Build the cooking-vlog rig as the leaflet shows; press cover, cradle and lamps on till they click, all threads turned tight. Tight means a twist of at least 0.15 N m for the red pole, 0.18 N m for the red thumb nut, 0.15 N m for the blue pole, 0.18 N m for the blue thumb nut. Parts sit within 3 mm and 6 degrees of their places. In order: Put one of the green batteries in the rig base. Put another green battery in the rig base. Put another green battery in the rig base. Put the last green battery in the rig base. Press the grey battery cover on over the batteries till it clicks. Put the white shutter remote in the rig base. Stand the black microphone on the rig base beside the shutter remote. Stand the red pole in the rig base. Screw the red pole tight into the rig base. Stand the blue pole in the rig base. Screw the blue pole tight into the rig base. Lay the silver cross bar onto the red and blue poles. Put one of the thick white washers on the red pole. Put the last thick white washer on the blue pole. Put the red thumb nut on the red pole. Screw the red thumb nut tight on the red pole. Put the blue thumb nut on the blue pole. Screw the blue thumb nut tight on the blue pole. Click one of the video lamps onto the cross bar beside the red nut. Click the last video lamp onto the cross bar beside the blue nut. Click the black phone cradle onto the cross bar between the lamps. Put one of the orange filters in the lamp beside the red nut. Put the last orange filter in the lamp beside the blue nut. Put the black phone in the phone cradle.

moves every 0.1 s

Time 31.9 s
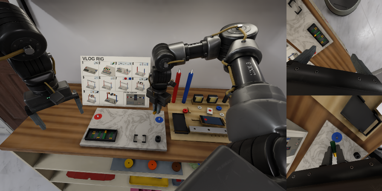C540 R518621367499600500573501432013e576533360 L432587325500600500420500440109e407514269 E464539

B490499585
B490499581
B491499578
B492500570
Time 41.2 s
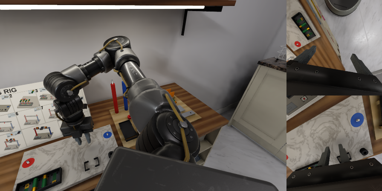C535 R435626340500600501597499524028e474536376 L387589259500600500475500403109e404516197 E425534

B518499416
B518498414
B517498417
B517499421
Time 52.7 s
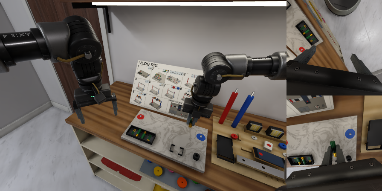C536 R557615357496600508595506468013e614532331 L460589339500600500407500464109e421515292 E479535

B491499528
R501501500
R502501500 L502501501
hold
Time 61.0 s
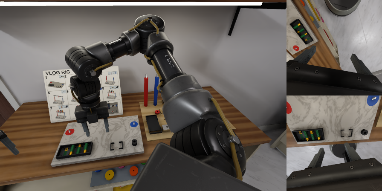C536 R454608337502599490595502531064e506521371 L400589290500600500449500414109e399515229 E441535

hold
hold
B501500499
B503500492
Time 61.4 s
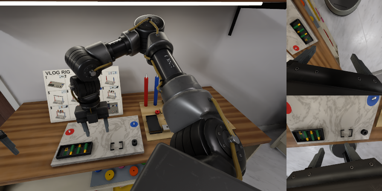C536 R454608337502599490595501531064e506521371 L400589290500600500449500414109e399515229 E441535

B508500479
R501501502 B514500463
L501501503 B519499452
R501501503 B523499444
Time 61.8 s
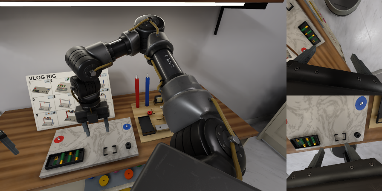C536 R455608337502599490595501531064e506521371 L400589290500600500449500414109e399515229 E441535

B526499437
L500499500 B527499435
B527499432
R501500500 L501500501 B525499436
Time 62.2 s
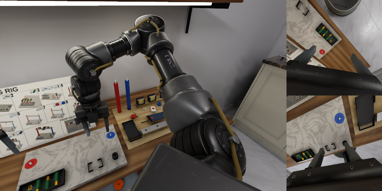C536 R455608337502599490595501531064e506521371 L400589290500600500449500414109e399515229 E441535

B524499439
B519500451
B514500463
R499499498 L499499497 B508500476
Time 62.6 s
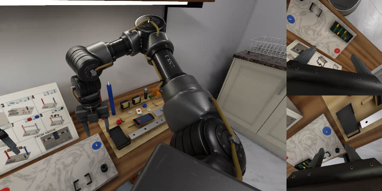C536 R455608337502599489595501531064e506521370 L400589290500600500449500414109e399515229 E441535

B503500488
R499499498 L500499497
hold
hold
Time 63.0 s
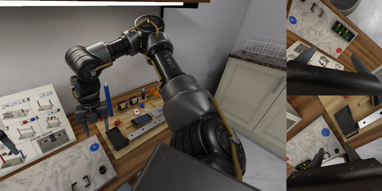C536 R454608337502599490595501531064e506521371 L400589290500600500449500414109e399515229 E441535

hold
L500500501
hold
hold
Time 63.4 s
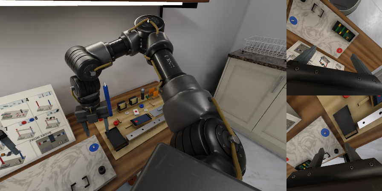C536 R454608337502599490595501531064e506521370 L400589290500600500449500414109e399515229 E441535

hold
E510500
E535502
E569505
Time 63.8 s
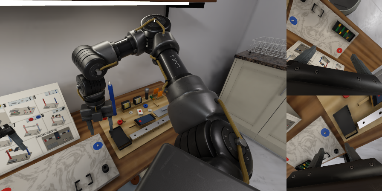C536 R458608338502599490596501528064e511521370 L402589294500600500446500416109e399515233 E443535

E599508
E612509
E605509
E576506
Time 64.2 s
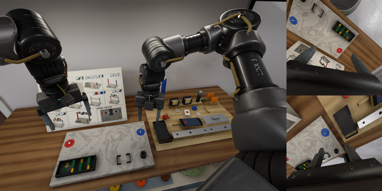C538 R507607347497599490599501487064e568520355 L438588328500600500416500445109e410515274 E467537

hold
hold
hold
hold
hold
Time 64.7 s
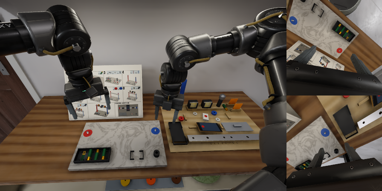C538 R525607345496599490596501472064e586520344 L453588337500600500409500458109e418514288 E476538

hold
R502500501500499500500
R513500506501494500500
R526500513503487500500
R540500521504480501500
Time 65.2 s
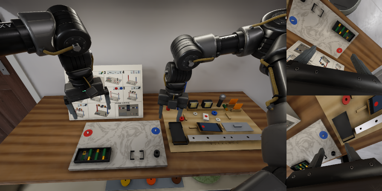C538 R531607348497600492598502482064e590521343 L453588337500600500409500458109e418514288 E476538

R548500525505476501500
R552500527505474500500e538505483
R552500527506473499500
R551499527506474498500
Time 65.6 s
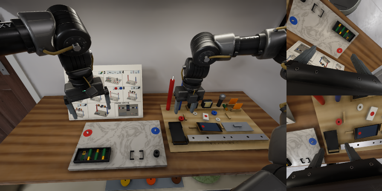C538 R550607358498600498599503517064e604523337 L453587337500600500409500458109e418514288 E476538

R551499527505474498500
R552499527505474498500
R553501527505473498500e527509483
R552500527505473497500
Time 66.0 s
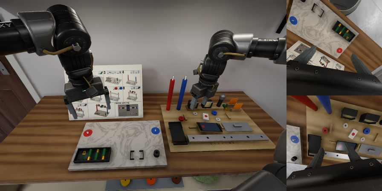C538 R567607367499600503589499545064e616527330 L453587337500600500409500458109e418514287 E476538

R551500527505473497500
R551499528505473496500
R552500527505474496500
R553499528505474495500
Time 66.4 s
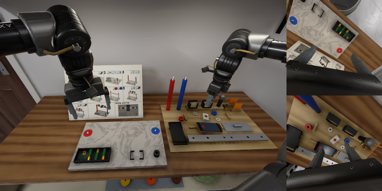C538 R589607379501600510565492575064e623531325 L453588337500600500409500458109e418514288 E476538

R553500528504474495500e510504491
R551499528504474495500
R551499528504473494500
R551501528504473493500
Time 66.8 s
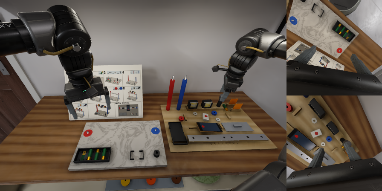C538 R609607390503599515535485592064e626533323 L453588337500600500409500458109e418514288 E476538

R551506527504473493500
R546517524500476496500
R538530519495482498500e482514521
R525543512491490500500e470521534
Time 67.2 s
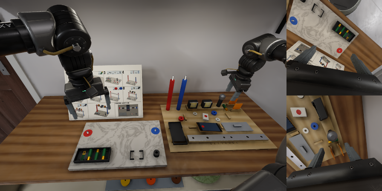C538 R626615398503599514507486599064e623536327 L453587337500600500409500458109e418514288 E476538

R514551506488496502500
R506546502489499502500
R503536500491500502500
R501519500495500501500
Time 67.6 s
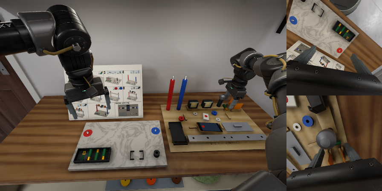C538 R629631398500600499505501600064e609546339 L453588337500600500409500458109e418514287 E476538

R500507500
hold
hold
hold
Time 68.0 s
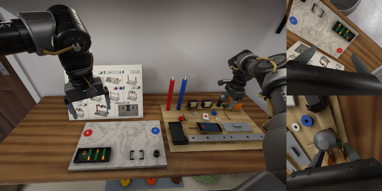C538 R628632399500600499505501600064e606549342 L453588337500600500409500458109e418514288 E476538

R500508500
R500516500499500500500
R500519499
R499514500499501500500
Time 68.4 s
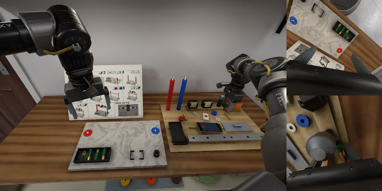C538 R628637398500600498505502600064e605552342 L453588337500600500409500458109e418514287 E476538

R500508500
hold
R500500499
R500500499500500500460
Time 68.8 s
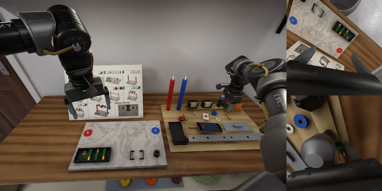C538 R628639398500600498506502600064e605553343 L453588337500600500409500458109e418514288 E476538

R500500500500500500460
R500500499500500500460
R500500499500500500460
R500500499500500500490
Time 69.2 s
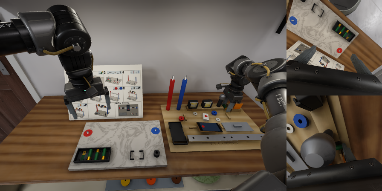C538 R629639398500600498506502600049e605553343 L453588337500600500409500458109e418514288 E476538

R500500500500500500490
R499500500500500500490
hold
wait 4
R500491500
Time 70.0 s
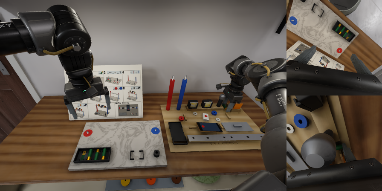C538 R628639398500600498506502600049e605553342 L453588337500600500409500458109e418514288 E476538

R500483498500502501500
R499480487502512502500
R497483474503523504500
R493486467504532506500
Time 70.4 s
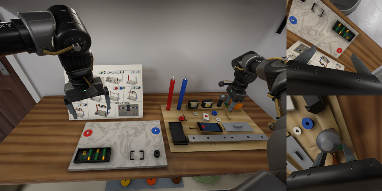C538 R628634395499600499515501599049e615547335 L453588337500600500409500458109e418514287 E476538

R486489467503535508500
R472493472501536506500
R459495476498535503500
R449495480496535501500
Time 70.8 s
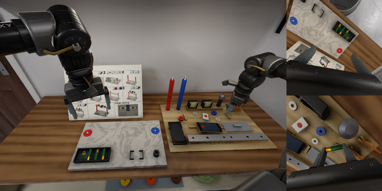C538 R619630383492600505562501579049e631549321 L453587337500600500409500458109e417514288 E476538

R445496482496535501500
R443497483497535501500e496496504
R444498483497535501500e493494508
R443497483497535501500e489493512
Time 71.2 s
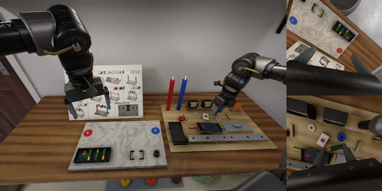C538 R601628377493600505587503549049e631548321 L453588337500600500409500458109e418514288 E476538

R443498483497535501500e485494516
R443498483497535501500e481492519
R444497484497535501500e478490521
R445497484497535500500e473487524
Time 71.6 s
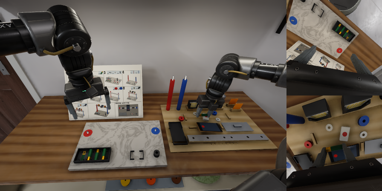C538 R577627370495600504600505499049e624545328 L453588337500600500409500458109e418514288 E476538

R444497484498535500500e468486526
R444497483498535500500e465486526
R443497483498536501500e461488526
R444497483498535501500e458488525
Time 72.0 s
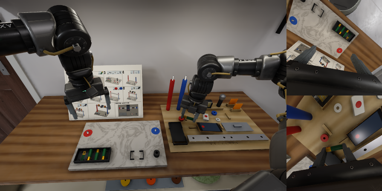C538 R556626364497600504589504454049e611540338 L453588337500600500409500458109e418514288 E476538

R445497484498535501500e454483523
R445497484499535500500e450482522
R444496484499536500500
R443497483499536500500
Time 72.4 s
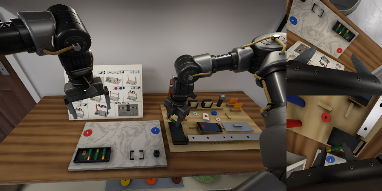C538 R535625357498600504559504420049e592534346 L453587337500600500409500458109e418514288 E476538

R444497483499536500500
R444497484499536500500e441492512
R444497484499535500500e439486507
R445496484500535500500e440487503
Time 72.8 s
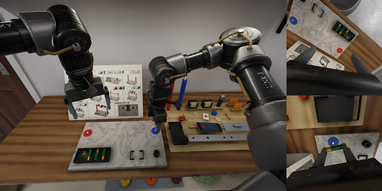C538 R514624351500600503517502401049e569531351 L453588337500600500409500458109e418514287 E476538

R446496484500534500500e444493501
R451497485500532500500e449499499
R459498488500527500500e458501498
R475499492500516501500
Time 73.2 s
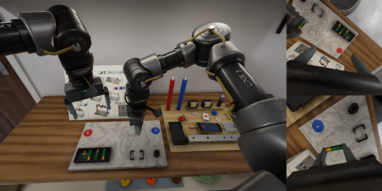C538 R497623346502600502479503402049e549530351 L453588337500600500409500458109e418514288 E476538

R489499496500507501500
hold
hold
hold
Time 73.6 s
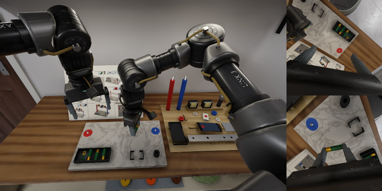C538 R492623344501600502469502405049e546530350 L453588337500600500409500458109e418514288 E476538

B500500504
B500500516
B500500534
R498500500 L498500499 B500500551
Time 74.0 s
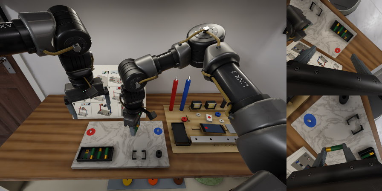C538 R492623344501600502469502405049e546530350 L453588337500600500409500458109e417514287 E476538

B500500564
L497500499 B500500571
B500500572
L500499499 B500500567
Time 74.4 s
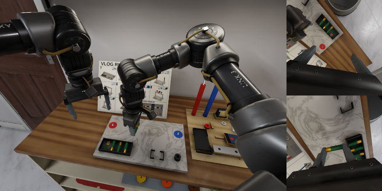C538 R492623344501600502469502405049e543530351 L453588337500600500409500458109e416514285 E476538

B500500557
B500500542
L502500500 B500500525
hold
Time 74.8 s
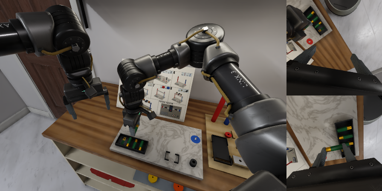C538 R492623344502600502469503405049e547530351 L453588337500600500409500458109e418514288 E476538

R503500500 L504500501
hold
hold
R499499500
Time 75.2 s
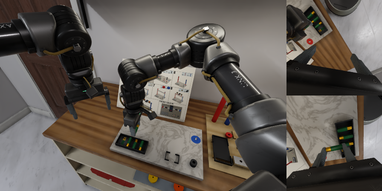C538 R492623344501600502469502405049e546530350 L453588337500600500409500458109e418514288 E476538

hold
hold
hold
R501505506
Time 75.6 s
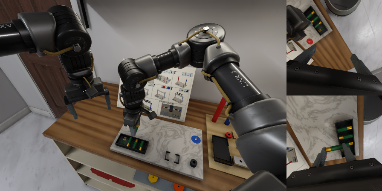C538 R492623344501600502469502405049e547530350 L453588337500600500409500458109e418514288 E476538

R502510512499500500500
R505518521499500501500
R506522527499500502500
R506521526499500501500
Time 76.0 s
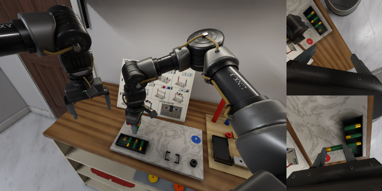C538 R494629351500600501470501405049e549535352 L453588337500600500409500458109e418514288 E476538

R504515520
R502508510
hold
hold
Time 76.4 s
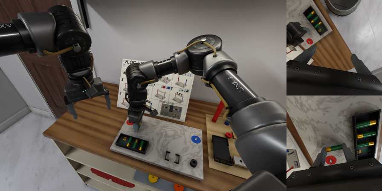C538 R495633357500600500469500405049e550538353 L453588337500600500409500458109e418514288 E476538

hold
hold
R500501500
R499503500500500501500
R500505500
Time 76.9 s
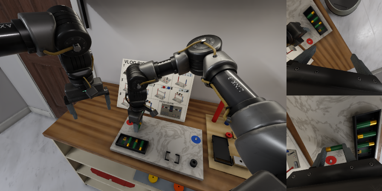C538 R495633357500600500469500405049e550538353 L453588337500600500409500458109e418514288 E476538

R500505500
R500505500
R499505500
R500505499
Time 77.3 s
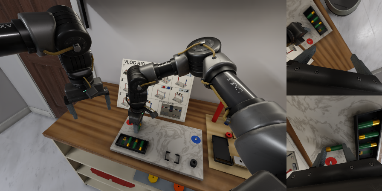C538 R494636357499600500469500405049e550540353 L453588337500600500409500458109e418514288 E476538

hold
hold
R500501499
R500500499499500500510
